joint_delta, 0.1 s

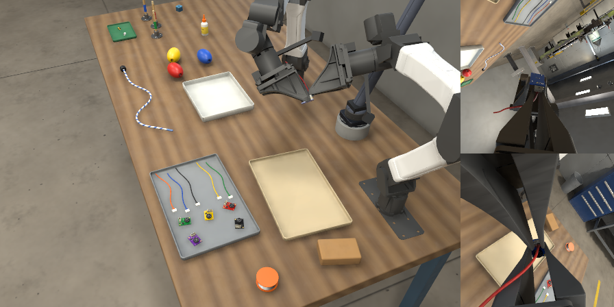R joints 48 11 87 49 48 80, 227 101 243, -22 75 -63, 42 65 63, 21. L joints 92 -33 124 42 158 -2, 211 103 256, 92 -31 -25, 40 64 66, 11. Camera 643 844 834, -21 -70 -68, -95 30 -2

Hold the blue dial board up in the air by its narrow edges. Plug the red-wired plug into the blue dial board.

R495510494504480494495 L500500500500500494496
